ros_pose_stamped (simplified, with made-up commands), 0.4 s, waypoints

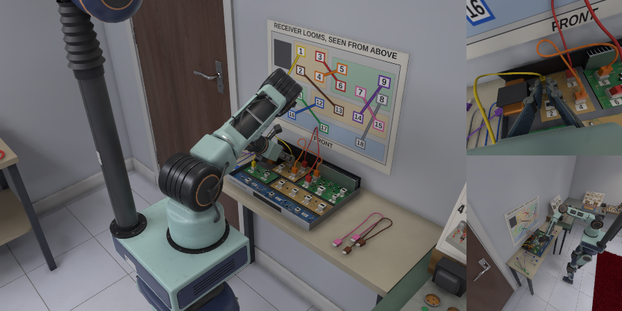R 652 291 48, 76 0 -65, 0 -100 0, 12. Base. Camera -389 -675 991, 52 65 -55, 75 -66 -6
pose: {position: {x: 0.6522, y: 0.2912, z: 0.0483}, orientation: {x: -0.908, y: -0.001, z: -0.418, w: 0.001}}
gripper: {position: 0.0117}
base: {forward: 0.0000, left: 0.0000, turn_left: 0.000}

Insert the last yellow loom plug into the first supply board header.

pose: {position: {x: 0.6518, y: 0.2911, z: 0.0488}, orientation: {x: -0.913, y: -0.001, z: -0.409, w: 0.002}}
gripper: {position: 0.0267}
base: {forward: 0.0001, left: 0.0002, turn_left: 0.000}
